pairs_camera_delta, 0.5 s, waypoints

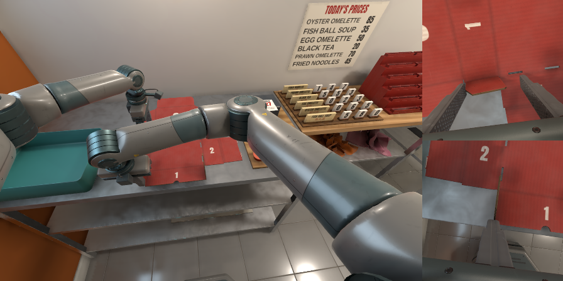R -244 146 626, -4 49 87, 99 -9 9, 0. L -275 -36 794, -1 68 73, 13 72 -68, 101. Base. Head -7 46. Camera 1428, 0 -69 -72

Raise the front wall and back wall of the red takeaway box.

R: position x=-5 y=-60 z=+16 rotation rx=+19.2 ry=-1.8 rz=+1.5 grip=+1 | L: position x=+5 y=+15 z=-56 rotation rx=-0.8 ry=+0.1 rz=-0.1 grip=-2 | base forward=+0 left=+0 turn_left=+0.0
